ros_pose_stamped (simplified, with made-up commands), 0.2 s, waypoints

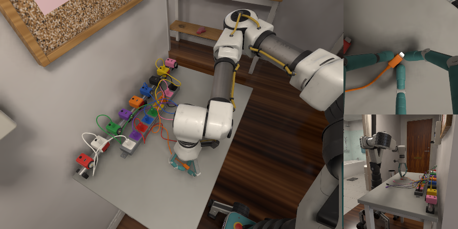R 382 -52 11, 0 1 -100, -2 100 1, 17, tips 0 -20 199, 13 6 198, -10 6 198. Base. Camera 277 201 681, 32 -53 -79, -88 -47 -4
pose: {position: {x: 0.3817, y: -0.0519, z: 0.0112}, orientation: {x: 0.010, y: -1.000, z: -0.005, w: 0.002}}
gripper: {position: 0.0173}
thumb: {thumb_x: 0.0000, thumb_y: -0.0196, thumb_z: 0.1988}
index: {index_x: 0.0127, index_y: 0.0056, index_z: 0.1980}
middle: {middle_x: -0.0100, middle_y: 0.0060, middle_z: 0.1980}
base: {forward: 0.0000, left: 0.0000, turn_left: 0.000}

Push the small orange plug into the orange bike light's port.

pose: {position: {x: 0.3814, y: -0.0522, z: 0.0152}, orientation: {x: 0.010, y: -1.000, z: -0.005, w: 0.002}}
thumb: {thumb_x: 0.0000, thumb_y: -0.0203, thumb_z: 0.1988}
index: {index_x: 0.0117, index_y: 0.0057, index_z: 0.1980}
middle: {middle_x: -0.0095, middle_y: 0.0058, middle_z: 0.1980}
base: {forward: -0.0001, left: -0.0001, turn_left: 0.000}
